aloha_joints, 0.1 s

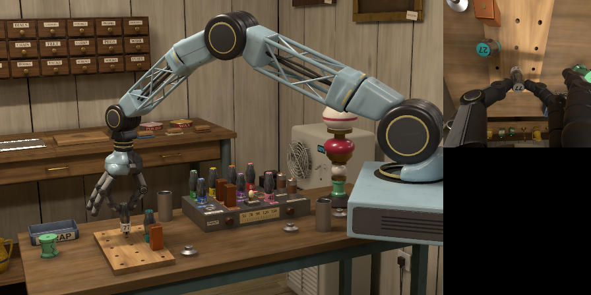R joints 7 59 -7 68 10 52 -58, 902 -148 129, 4 3 -100, 75 66 5, 21, tips 0 -22 175, 30 98 175, 0 23 177, -30 102 174. Torso joints 563. Base. Camera 44 1346 669, 33 -92 -21, -94 -33 -3
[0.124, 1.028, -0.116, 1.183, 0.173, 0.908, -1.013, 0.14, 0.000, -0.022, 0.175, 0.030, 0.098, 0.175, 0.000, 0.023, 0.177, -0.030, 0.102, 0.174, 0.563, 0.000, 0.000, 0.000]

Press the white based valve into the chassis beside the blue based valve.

[0.126, 1.024, -0.115, 1.186, 0.172, 0.909, -1.014, 0.04, 0.000, 0.018, 0.151, 0.030, 0.096, 0.176, 0.000, -0.035, 0.136, -0.030, 0.101, 0.174, 0.563, 0.000, 0.000, 0.000]
